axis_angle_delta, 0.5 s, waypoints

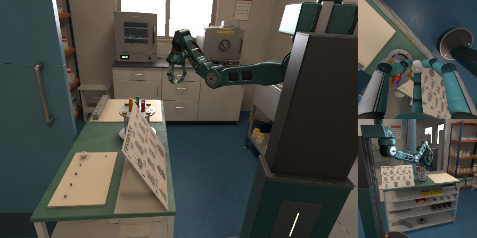R 478 463 323, 0 0 -100, -87 -49 0, 23, tips 0 -20 152, 18 10 152, -16 9 152. Base. Camera -703 327 655, 90 8 -43, 11 -99 5

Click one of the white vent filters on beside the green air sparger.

rotation: -0.32 -0.86 0.40 0.3; gripper: 0.9; thumb: 0.1 1.9 -1.0; index: -2.1 -1.8 -1.4; middle: 1.9 -1.2 -1.1
base: 10.6 1.1 12.4
